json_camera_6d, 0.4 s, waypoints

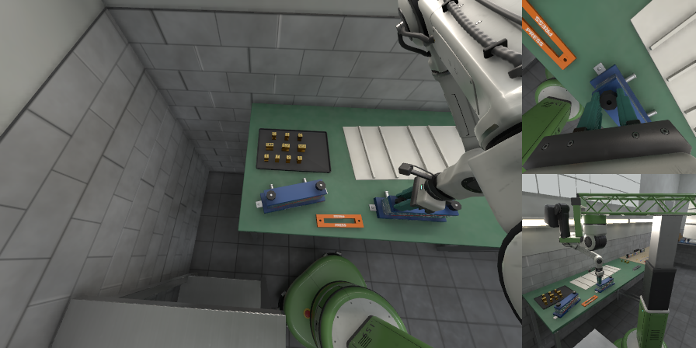R 449 89 560, 0 41 91, 45 -81 37, 29. Base. Head -37 66. Camera 1490, 0 -41 -91
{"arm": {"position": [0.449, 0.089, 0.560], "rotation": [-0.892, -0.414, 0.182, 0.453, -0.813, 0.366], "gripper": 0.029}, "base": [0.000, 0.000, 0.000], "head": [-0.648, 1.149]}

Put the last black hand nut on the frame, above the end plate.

{"arm": {"position": [0.450, 0.091, 0.560], "rotation": [-0.190, -0.897, 0.399, 0.982, -0.173, 0.079], "gripper": 0.020}, "base": [0.000, 0.000, 0.000], "head": [-0.648, 1.149]}
